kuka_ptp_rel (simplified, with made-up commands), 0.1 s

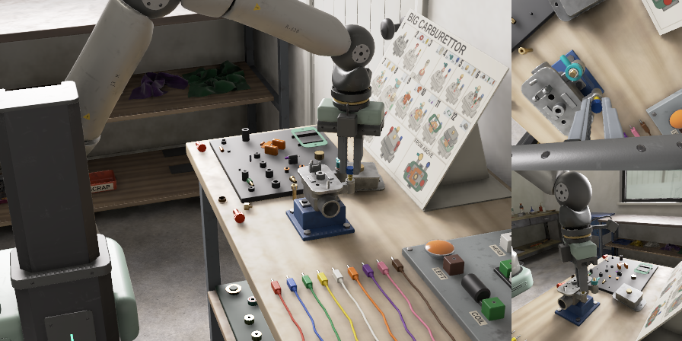R joints 107 26 19 95 -9 61 -55, 13 -525 973, 0 0 -100, -52 -86 0, 13. Torso joints 462. Camera -1285 -23 1649, 87 -22 -44, -26 -96 -3

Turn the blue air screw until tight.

PTP_REL {A1 -0.98, A2 -0.15, A3 -1.34, A4 0.17, A5 0.73, A6 -0.31, A7 10.85}
GRIP(8.3)
